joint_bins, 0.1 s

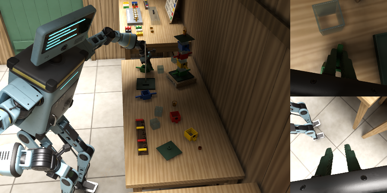R joints 76 98 -55 121 -64 71 -63, 351 -394 975, 5 44 -90, 99 -14 -1, 27. L joints 57 88 -75 49 -34 46 -68, 334 794 796, 41 -3 -91, -7 -100 0, 11. Torso joints 429. Base. Camera 928 -985 1968, -27 74 -61, 94 33 -1

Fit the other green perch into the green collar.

128 128 128 128 128 128 128 62 127 126 128 125 130 128 126 0 128 128 128 128
